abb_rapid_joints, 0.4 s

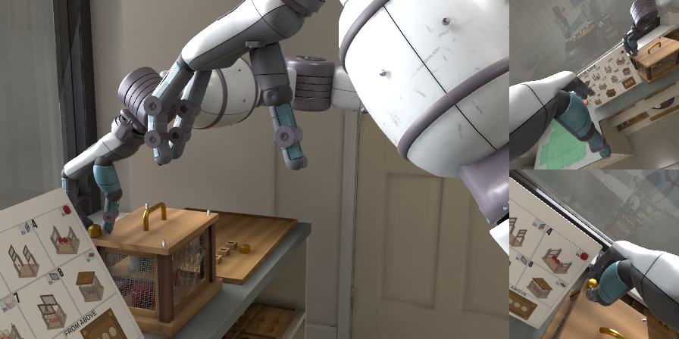R joints 123 3 -92 74 62 -79 72, 837 224 192, -4 -2 -100, 100 3 -4, 24, tips 21 36 153, 34 80 155, 9 81 154. L joints 11 78 65 121 90 -103 19, 459 546 411, 0 1 -100, -100 2 0, 119, tips 21 14 152, 30 -130 154, 6 -130 154. Torso joints 429. Base. Camera 230 1171 543, 30 -93 -23, -95 -31 0
T_ROB_R: MoveAbsJ [123.2,3.1,-91.6,74.1,62.1,-79.1,72.1], vmax, fine, tool0;
T_ROB_R: g_MoveTo 24.1;
T_ROB_R: Set_thumb [21.4,35.8,153.5];
T_ROB_R: Set_index [34.2,79.6,155.2];
T_ROB_R: Set_middle [9.3,80.8,154.4];
T_ROB_L: MoveAbsJ [11.4,78.5,64.9,120.6,90.1,-102.6,19.4], vmax, fine, tool0;
T_ROB_L: g_MoveTo 119.0;
T_ROB_L: Set_thumb [21.4,13.5,151.9];
T_ROB_L: Set_index [29.9,-129.6,153.6];
T_ROB_L: Set_middle [5.8,-130.1,154.5];
Set_torso [429.3];
Set_base [0.0,0.0,0.0];

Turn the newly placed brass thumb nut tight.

T_ROB_R: MoveAbsJ [122.6,4.3,-90.9,74.8,62.6,-76.3,68.0], vmax, fine, tool0;
T_ROB_R: g_MoveTo 4.5;
T_ROB_R: Set_thumb [21.5,41.2,152.7];
T_ROB_R: Set_index [33.5,73.4,154.2];
T_ROB_R: Set_middle [8.8,77.2,154.0];
T_ROB_L: MoveAbsJ [11.5,78.5,64.9,120.5,90.1,-102.6,19.3], vmax, fine, tool0;
Set_base [0.0,0.1,0.0];
